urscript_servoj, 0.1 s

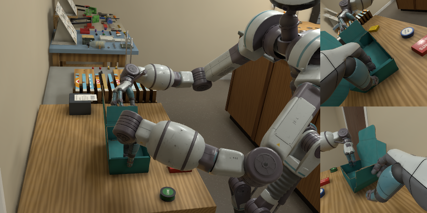R joints 44 38 -16 88 103 -64 -23, 706 -210 913, -17 70 -69, 79 52 34, 55, tips 21 20 153, 30 95 155, 6 96 154. L joints 67 29 -40 79 83 -87 -68, 744 126 864, 1 -3 -100, 15 99 -3, 4, tips 21 -43 152, 29 -68 154, 6 -66 153. Torso joints 491. Base. Camera 949 1169 1610, -25 -87 -43, -97 24 9
servoj([0.7638, 0.6706, -0.2775, 1.5446, 1.7958, -1.1244, -0.4057]) # right
rq_move(137) # right
set_thumb([0.021, 0.020, 0.153]) # right
set_index([0.030, 0.095, 0.155]) # right
set_middle([0.006, 0.096, 0.154]) # right
servoj([1.1730, 0.5074, -0.6991, 1.3745, 1.4507, -1.5185, -1.1874]) # left
rq_move(247) # left
set_thumb([0.021, -0.043, 0.152]) # left
set_index([0.029, -0.068, 0.154]) # left
set_middle([0.006, -0.066, 0.153]) # left
set_torso([0.491])
set_base([0.000, 0.000, 0.0000])

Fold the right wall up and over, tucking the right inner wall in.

servoj([0.8114, 0.6368, -0.2956, 1.5307, 1.7917, -1.1711, -0.5440]) # right
rq_move(138) # right
set_thumb([0.021, 0.021, 0.153]) # right
set_index([0.030, 0.096, 0.154]) # right
servoj([1.1695, 0.5046, -0.7019, 1.3673, 1.4484, -1.5148, -1.1946]) # left
rq_move(255) # left
set_thumb([0.024, -0.067, 0.144]) # left
set_index([0.029, -0.053, 0.148]) # left
set_middle([0.007, -0.061, 0.150]) # left
set_base([0.000, 0.000, 0.0003])
